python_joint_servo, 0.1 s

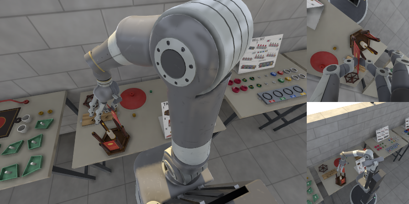R joints -13 6 15 119 -9 65 -111, 424 229 1122, -7 14 -99, -42 89 15, 0, tips 0 -10 175, 30 95 176, 0 9 177, -30 95 177. Torso joints 822. Base. Camera 10 133 1681, 55 -19 -81, -33 -95 0
arm.servo_j([-0.219, 0.113, 0.258, 2.068, -0.156, 1.131, -1.930])
arm.gripper.move(0.000)
arm.move_thumb(0.000, -0.010, 0.175)
arm.move_index(0.030, 0.095, 0.176)
arm.move_middle(0.000, 0.009, 0.177)
arm.move_ring(-0.030, 0.095, 0.177)
torso.move(0.822)
base.move(0.000, 0.000, 0.000)

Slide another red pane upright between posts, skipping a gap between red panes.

arm.servo_j([-0.220, 0.128, 0.258, 2.082, -0.147, 1.097, -1.922])
arm.move_thumb(0.000, 0.013, 0.163)
arm.move_middle(0.000, -0.027, 0.155)
